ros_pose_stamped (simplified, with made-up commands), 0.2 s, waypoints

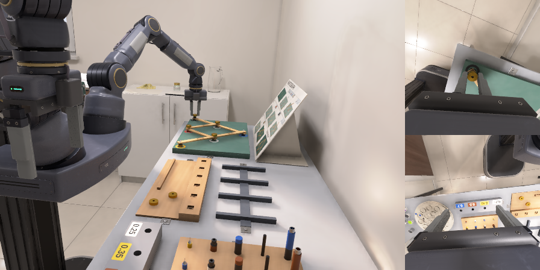R 268 -419 256, 0 0 -100, 0 100 0, 110. L 310 662 60, 0 1 -100, 96 28 0, 23. Base. Camera 543 -799 430, -12 94 -31, 99 14 4
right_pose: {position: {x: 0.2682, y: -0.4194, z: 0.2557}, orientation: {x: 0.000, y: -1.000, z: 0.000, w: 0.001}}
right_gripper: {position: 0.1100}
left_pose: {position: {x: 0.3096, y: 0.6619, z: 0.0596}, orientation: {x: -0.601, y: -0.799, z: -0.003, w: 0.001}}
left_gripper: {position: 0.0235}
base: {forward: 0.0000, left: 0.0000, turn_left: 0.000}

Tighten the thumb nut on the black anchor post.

right_pose: {position: {x: 0.2682, y: -0.4197, z: 0.2556}, orientation: {x: 0.000, y: -1.000, z: 0.000, w: 0.001}}
left_pose: {position: {x: 0.3084, y: 0.6623, z: 0.0596}, orientation: {x: -0.743, y: -0.670, z: -0.003, w: 0.001}}
left_gripper: {position: 0.0005}
base: {forward: 0.0001, left: -0.0002, turn_left: 0.000}
